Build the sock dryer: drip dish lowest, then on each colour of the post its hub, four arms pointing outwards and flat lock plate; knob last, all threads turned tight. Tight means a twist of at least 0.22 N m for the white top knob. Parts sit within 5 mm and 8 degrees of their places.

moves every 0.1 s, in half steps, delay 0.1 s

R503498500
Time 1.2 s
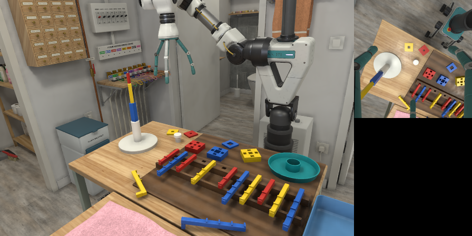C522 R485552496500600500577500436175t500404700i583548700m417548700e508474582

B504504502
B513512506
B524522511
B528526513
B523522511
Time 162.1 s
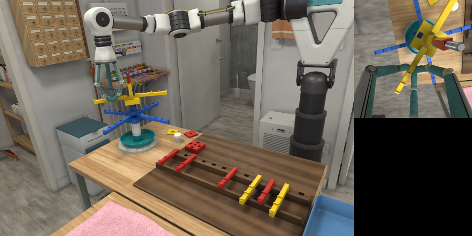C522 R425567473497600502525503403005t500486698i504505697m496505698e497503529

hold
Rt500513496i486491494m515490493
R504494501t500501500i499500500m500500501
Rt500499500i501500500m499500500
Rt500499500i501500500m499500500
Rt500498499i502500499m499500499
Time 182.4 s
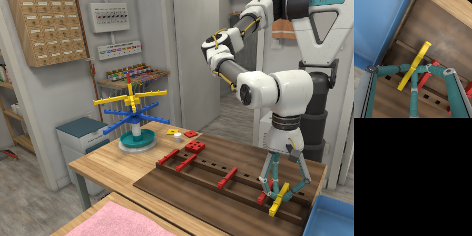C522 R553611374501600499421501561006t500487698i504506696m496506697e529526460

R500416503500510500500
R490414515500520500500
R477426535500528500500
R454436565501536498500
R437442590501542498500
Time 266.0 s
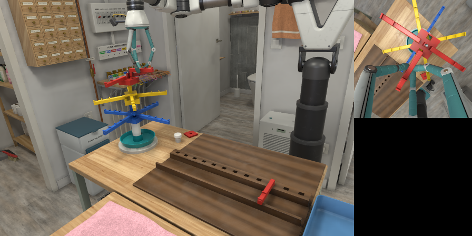C522 R457540473497600497546504589005t500484698i505502698m496502697e501483553

R505504504
R503504502
R504506501t500531487i488478490m514478489
R504508501
R504510501
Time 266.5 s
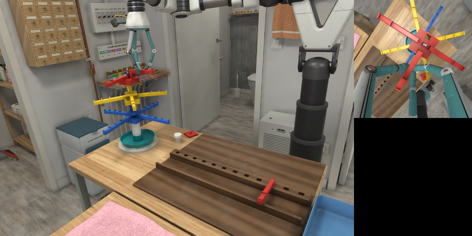C522 R457541473496600498548504588005t500484698i505502698m496502697e501483553

R504512501
R504516501
R503518502
R503518502
R503516502
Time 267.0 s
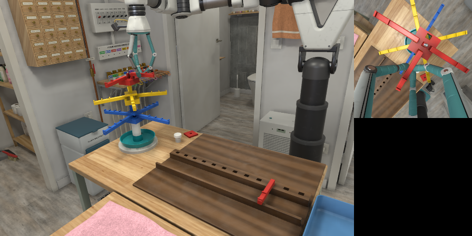C522 R457545473496600498548504588005t500484698i505502698m496502697e501484553

Rt500528489i472484483m527485484
hold
hold
hold
Rt500527490i473482484m526482484
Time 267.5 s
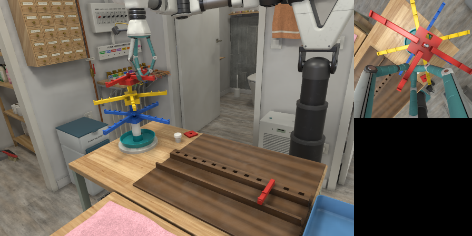C522 R457547473495600498548504588004t500485698i504504697m496504697e501484554

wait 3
Rt500514496i486490493m514490493
Rt500500499i500500501m500500501
Rt500499500i501500500m499500500
Rt500499500i501501500m499501500
R503496500t500499500i501501499m499501499
Rt500498500i502501500m498501500
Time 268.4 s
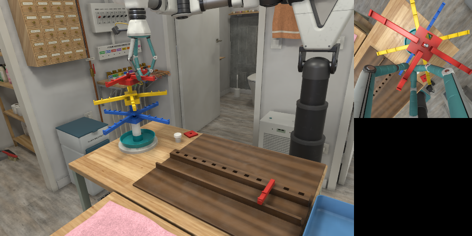C522 R457547474496600498548504588009t500482698i506505698m494505698e501484554

Rt500490500i512506500m488506500
R504496501t500485500i518509501m482509501
Rt500487501i518509501m483509501
Rt500494501m489505501
R504494501t500500501
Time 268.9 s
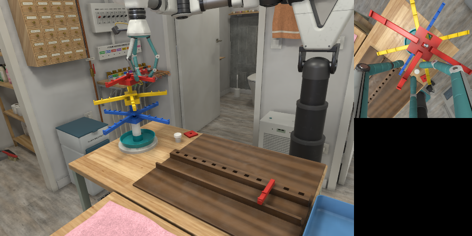C522 R457547474495600498548504588047t500467699i524514699m476515699e501484554

R503478500t500503500
R503458500500502500500t500502500
R507438495500510500500e496484492
R516432490500518500500e494482485
R535446469500526500500e493488479
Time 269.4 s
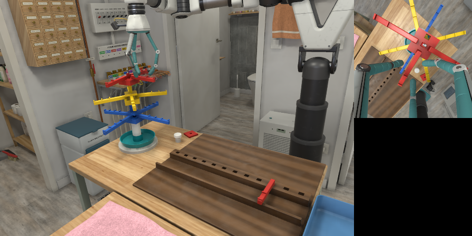C522 R457540473496600498550504586049t500468699i526516699m473515699e501482553

R559468445500530500500
R585488417501536498500
R603496398501544498500
R613504388501550498500
R616512385500552500500
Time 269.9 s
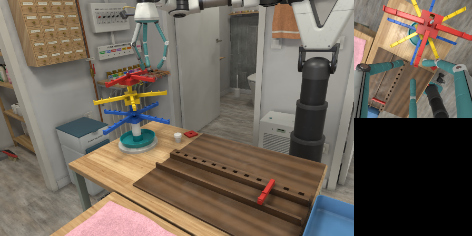C522 R470535461496600500568503573049t500468699i527516699m473515699e499483544

R616526388500552500500
R614542391500554497500
R608560394500554497500e500532409
R603576398500554497500
R598588404498552499500
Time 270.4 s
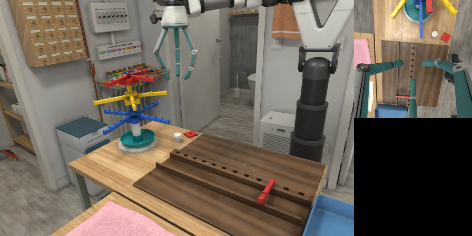C522 R493542437497600501591502542049t500468699i527516699m473515699e497488523

R596594407498552499500
R593598410497552498500
R593598410498552499500
R592600412497550500500
R593600410497550500500
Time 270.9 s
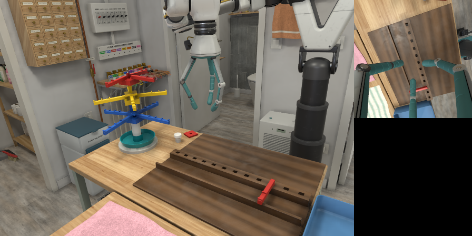C522 R513562417499600502600501504049t500468699i527516699m473515699e501499503

R593600410497550500500
R593600410498552499500
R593598410497552500500
R590598411497550500500
R587594418497546500500
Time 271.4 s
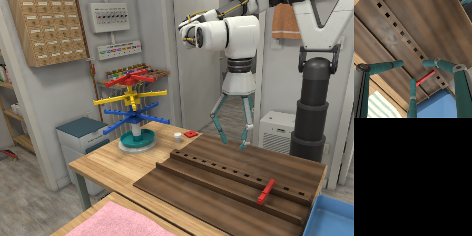C522 R533584398500600502594501467049t500468699i527516699m473515699e512511483

R579584425497542500500
R564566441497534500500
R545546459497524500500
R524524479497514500500
hold
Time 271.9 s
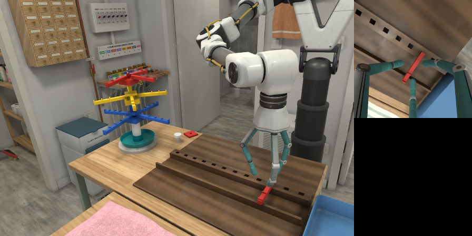C522 R549602382500600501580501440049t500468699i527516699m473515699e527520467

hold
R503498500
hold
R503500500t500503500i499499500m502499500
R503514500t500505500i497498500m504498500
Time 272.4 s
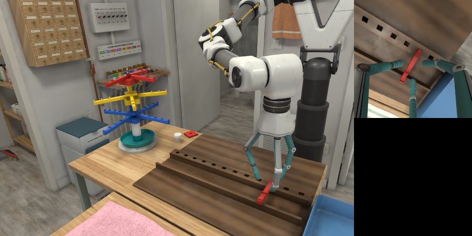C522 R549603381500600500579500439049t500469699i527516699m473515699e528521467

R503530500t500505500
R503540500t500505500i497498500m503498500
R503540500t500505500i497498500m503498500
R503526500t500505500i497498500m503498500
R502512501t500505500i497498500m503498500
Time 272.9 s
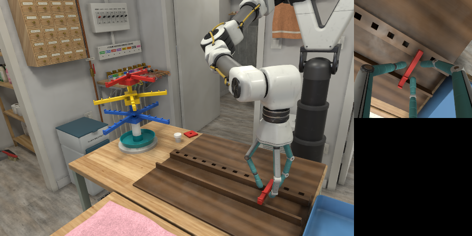C522 R549610381500600501579500439036t500477699i522513699m479512699e529523467

Rt500505500i497498500m503498500
Rt500505500i497498500m503498500
Rt500505500i497498500m503498500
Rt500505500i497498500m503498500
Rt500505500i497498501m503498501
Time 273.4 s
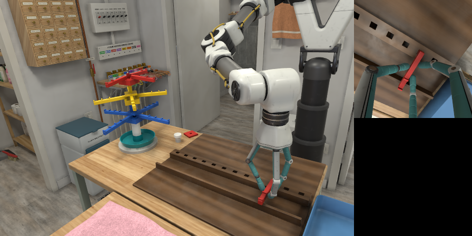C522 R549611381500600501579500439023t500485699i517510699m484509699e530524467

Rt500501500i497498501m503498501
Rt500499500i496498500m504498500
Ri499500500m505497500
Rm506496500
hold
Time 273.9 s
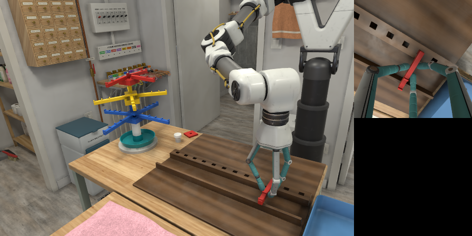C522 R549611381500600500579500439018t500484700i514509700m488507700e530524467

Rt500507498i493495498m507496497
Rt500518494i480488492m518489491
Rt500527489i469482485m528482484
Rt500529487i473482485m527479484
Rt500530487i477481487m523478486
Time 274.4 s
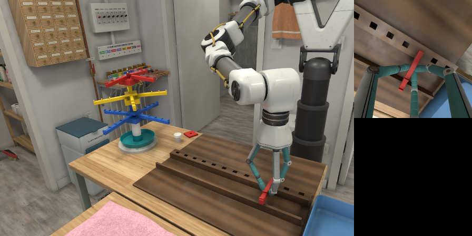C522 R549611381500600500579500439006t500487699i505506697m496507697e530524467

Rt500528488i478480487
Rt500527489i478479487m522476486
R503494500m521476486
R503480500
R503464500i479478487m520475486
R502452501
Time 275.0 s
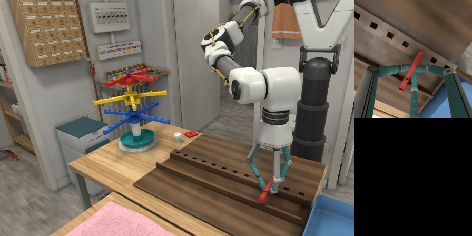C522 R549610381500600500579500439006t500488699i505506697m497506697e530523467

R502452501
R503464500i481479488m519475486
hold
Rt500529488i482478488m518475487
hold
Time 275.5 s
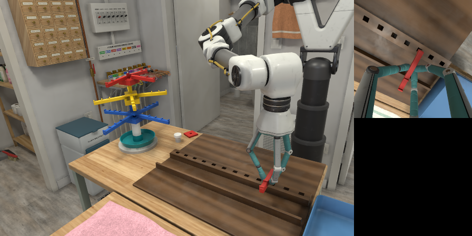C522 R549602381500600500579500439005t500487699i505506697m496506697e528520467

hold
R504498501i483478489m517474487
R507498498 B500498500
R511498496i484478489m516474487 B500496500
R513498493 B500493500
R516498490i485478490m515473488 B500491500
R520498488 B500489500
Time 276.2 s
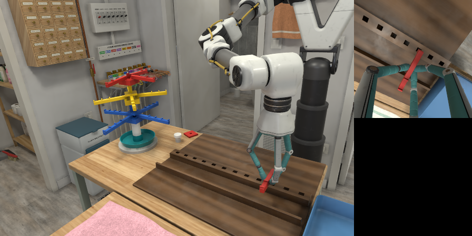C522 R549602381500600501579500439005t500486699i505505697m496505697e527520467

R525498484 B500487500
R528496481i487478490m514473488 B500486500
R532496479 B500485500
R530498478 B500485500
R534498476 B500484500
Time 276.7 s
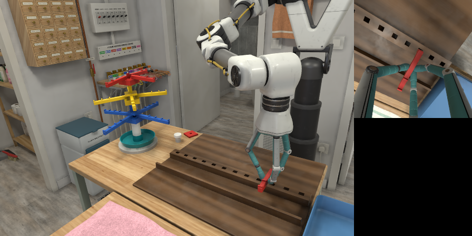C522 R548602381500600501579500439005t500485699i505504697m496504698e525520467

R535498474t500531487i488477491m513475489 B500483500
R537498476 B500483500
R533498478 B500484500
R532498479 B500484500
R532498479 B500485500
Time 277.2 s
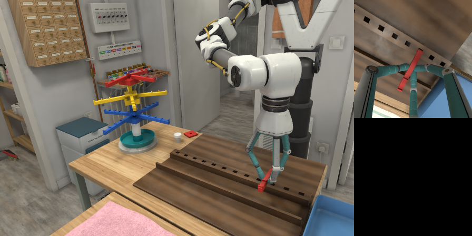C522 R549602381500600501579500439005t500485699i505504697m496504698e524519467

R530498481 B500486500
R526498483 B500488500
R524496483 B500490500
R520496488 B500492500
R515498491 B500494500
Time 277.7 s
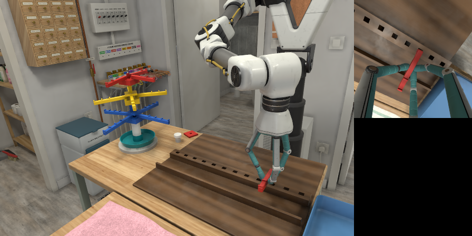C522 R549602381500600501579500439005t500485699i505504697m496504698e525519466

R512498494
B500499500
hold
Rt500532486i489477490
hold
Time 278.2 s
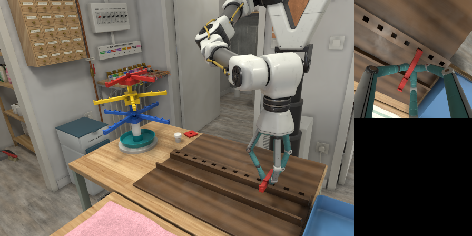C522 R549602381500600501579500439005t500485699i505504698m496504698e525518466

hold
R490488510500502500500
R474476520500506500500
R448456538500510500500
R426440552500514500500
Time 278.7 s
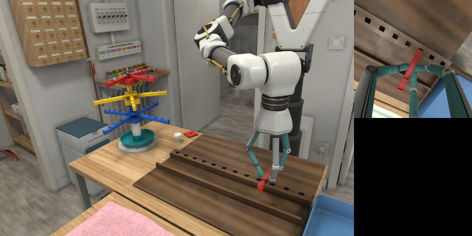C522 R548601382500600501579500438005t500485699i506503697m496504697e523518467

R407426564502518501500
R396420571503520500500
R392416573503520500500
R391414574503522500500
R391412574502522501500
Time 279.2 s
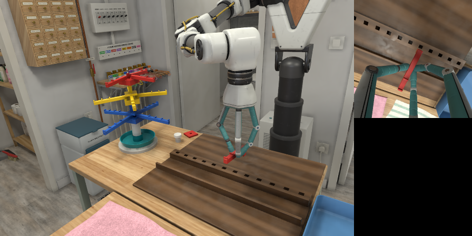C522 R525585396500600501569500428005t500485699i506503697m496504697e502512484

R392414576502522501500
R391414574502522501500
R392414573503520500500
R392414573503520500500
R392412573503520500500
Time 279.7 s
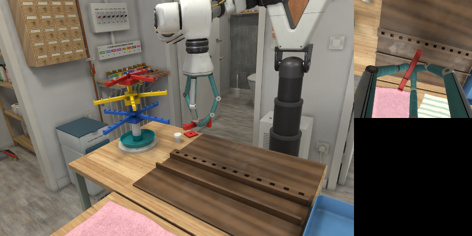C522 R501567412500600501557501418005t500485699i506503697m496504697e489504501

R392412576503522500500
R391412574502522501500
R392414576502522501500
R391414574502522501500e473444560
R391414574503522500500e477438558
